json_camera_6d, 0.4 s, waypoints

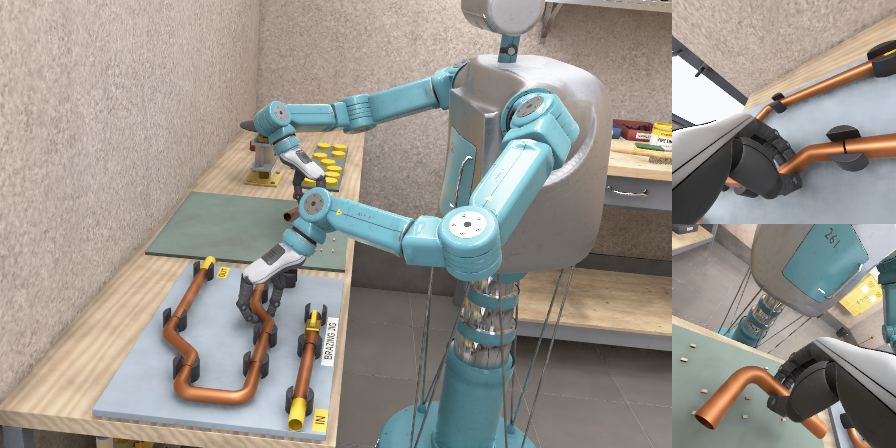R -69 -47 1569, -8 92 37, 87 25 -43, 16, tips 15 31 124, 23 62 125, 7 62 125. L -139 162 1190, -10 92 39, 84 -13 52, 21, tips 14 -28 125, 24 -63 126, 6 -64 126. Base. Camera 634, 8 -93 -37
{"right": {"position": [-0.069, -0.047, 1.569], "rotation": [0.489, -0.289, 0.823, 0.869, 0.251, -0.427], "gripper": 0.016, "thumb": [0.015, 0.031, 0.124], "index": [0.023, 0.062, 0.125], "middle": [0.007, 0.062, 0.125]}, "left": {"position": [-0.139, 0.162, 1.190], "rotation": [-0.529, -0.379, 0.759, 0.843, -0.133, 0.521], "gripper": 0.021, "thumb": [0.014, -0.028, 0.125], "index": [0.024, -0.063, 0.126], "middle": [0.006, -0.064, 0.126]}, "base": [0.000, 0.000, 0.000]}

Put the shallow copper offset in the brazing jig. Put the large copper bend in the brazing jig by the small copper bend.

{"right": {"position": [-0.069, -0.048, 1.568], "rotation": [0.489, -0.289, 0.823, 0.869, 0.251, -0.427], "gripper": 0.001, "thumb": [0.017, 0.053, 0.116], "index": [0.022, 0.051, 0.121], "middle": [0.006, 0.052, 0.120]}, "left": {"position": [-0.134, 0.108, 1.168], "rotation": [-0.529, -0.372, 0.762, 0.843, -0.129, 0.522], "gripper": 0.037, "thumb": [0.015, -0.021, 0.124], "index": [0.024, -0.073, 0.126], "middle": [0.006, -0.073, 0.125]}, "base": [0.000, 0.000, 0.000]}
